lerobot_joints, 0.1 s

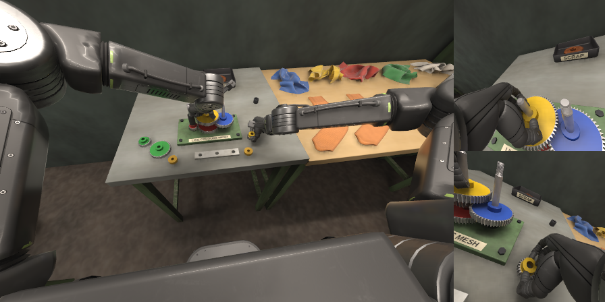R joints 106 53 -123 122 43 -51 106, 514 -161 11, 5 29 -96, 98 -18 0, 13, tips 14 20 91, 15 56 92, 5 36 62, -8 34 56, -18 33 50. L joints 117 7 -124 95 74 -69 139, 576 1 79, 20 -22 -96, -75 -66 0, 13, tips 16 -22 91, 14 -57 93, 6 -38 53, -9 -36 47, -18 -35 43. Torso joints 612. Base. Camera 128 -11 453, 59 -8 -80, -14 -99 0
{"right_j1.pos": 105.6, "right_j2.pos": 52.9, "right_j3.pos": -123.5, "right_j4.pos": 121.8, "right_j5.pos": 43.4, "right_j6.pos": -51.2, "right_j7.pos": 106.1, "right_grip.pos": 17, "right_thumb_x.pos": 14.0, "right_thumb_y.pos": 20.2, "right_thumb_z.pos": 91.0, "right_index_x.pos": 14.6, "right_index_y.pos": 55.8, "right_index_z.pos": 92.4, "right_middle_x.pos": 5.3, "right_middle_y.pos": 36.4, "right_middle_z.pos": 61.9, "right_ring_x.pos": -8.0, "right_ring_y.pos": 33.8, "right_ring_z.pos": 55.9, "right_little_x.pos": -17.6, "right_little_y.pos": 33.2, "right_little_z.pos": 49.9, "left_j1.pos": 116.9, "left_j2.pos": 7.2, "left_j3.pos": -124.2, "left_j4.pos": 94.9, "left_j5.pos": 73.8, "left_j6.pos": -69.4, "left_j7.pos": 138.7, "left_grip.pos": 16, "left_thumb_x.pos": 15.6, "left_thumb_y.pos": -21.8, "left_thumb_z.pos": 91.2, "left_index_x.pos": 14.2, "left_index_y.pos": -56.6, "left_index_z.pos": 92.9, "left_middle_x.pos": 5.7, "left_middle_y.pos": -37.5, "left_middle_z.pos": 52.6, "left_ring_x.pos": -8.5, "left_ring_y.pos": -36.2, "left_ring_z.pos": 46.9, "left_little_x.pos": -18.1, "left_little_y.pos": -34.8, "left_little_z.pos": 42.9, "t1.pos": 611.7, "forward.pos": 0.0, "left.pos": 0.0, "turn_left.pos": 0.0}

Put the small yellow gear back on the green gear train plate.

{"right_j1.pos": 105.6, "right_j2.pos": 52.9, "right_j3.pos": -123.5, "right_j4.pos": 121.8, "right_j5.pos": 43.4, "right_j6.pos": -51.1, "right_j7.pos": 106.1, "right_grip.pos": 0, "right_thumb_x.pos": 14.4, "right_thumb_y.pos": 27.5, "right_thumb_z.pos": 87.9, "right_index_x.pos": 16.0, "right_index_y.pos": 47.4, "right_index_z.pos": 87.8, "right_middle_x.pos": 5.3, "right_middle_y.pos": 36.4, "right_middle_z.pos": 59.9, "right_ring_x.pos": -8.0, "right_ring_y.pos": 33.8, "right_ring_z.pos": 53.9, "right_little_x.pos": -17.6, "right_little_y.pos": 33.2, "right_little_z.pos": 48.4, "left_j1.pos": 117.2, "left_j2.pos": 7.4, "left_j3.pos": -123.9, "left_j4.pos": 94.9, "left_j5.pos": 74.2, "left_j6.pos": -69.6, "left_j7.pos": 138.3, "left_grip.pos": 19, "left_thumb_x.pos": 15.6, "left_thumb_y.pos": -19.8, "left_thumb_z.pos": 91.2, "left_index_x.pos": 14.2, "left_index_y.pos": -58.5, "left_index_z.pos": 92.2, "left_middle_x.pos": 5.7, "left_middle_y.pos": -37.5, "left_middle_z.pos": 52.5, "left_ring_x.pos": -8.7, "left_ring_y.pos": -36.2, "left_ring_z.pos": 46.5, "left_little_x.pos": -17.6, "left_little_y.pos": -34.0, "left_little_z.pos": 43.5, "t1.pos": 611.8, "forward.pos": 0.1, "left.pos": 0.0, "turn_left.pos": 0.0}
